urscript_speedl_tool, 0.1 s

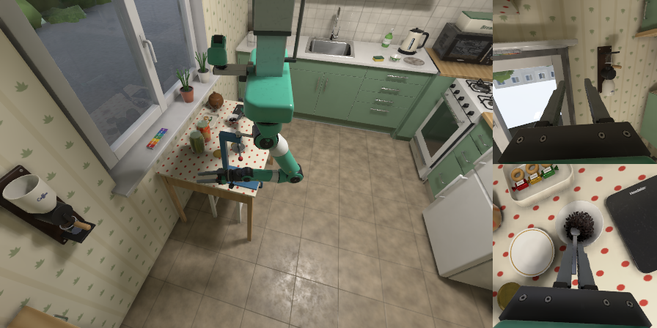R -64 1094 1478, -45 86 23, 67 16 73, 8. L -241 888 698, -99 10 -1, 1 0 -100, 38. Base. Camera 1174, 0 75 67, 100 0 0

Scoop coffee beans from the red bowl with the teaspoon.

speedl(in_tool([0.007, 0.011, 0.015, -0.19, 0.39, -0.41]), a=5) # right
rq_move(255) # right
speedl(in_tool([0.000, 0.000, 0.000, 0.00, 0.00, 0.00]), a=5) # left
rq_move(135) # left
set_base([0.000, 0.000, 0.00])
